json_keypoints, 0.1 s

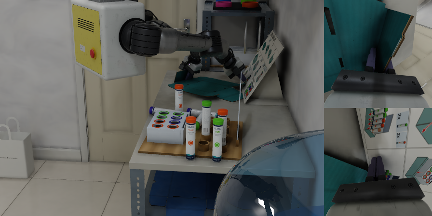R 744 33 909, 66 -16 -73, 63 -41 66, 0. L 577 281 884, -8 44 -90, -16 88 44, 15. Base. Camera -741 -1607 1528, 49 80 -34, 85 -53 0
{"right": {"points": [664.6, 52.2, 996.8, 737.7, 37.6, 902.2, 750.3, 29.3, 915.4]}, "left": {"points": [587.2, 228.6, 991.3, 574.3, 296.3, 891.5, 580.0, 265.6, 876.0]}, "base": [0.0, 0.0, 0.000]}

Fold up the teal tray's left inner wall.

{"right": {"points": [667.4, 47.2, 994.0, 738.8, 33.3, 897.8, 754.6, 23.0, 914.3]}, "left": {"points": [609.7, 230.2, 990.8, 599.7, 297.6, 890.5, 604.1, 266.4, 875.2]}, "base": [0.0, 0.1, 0.000]}
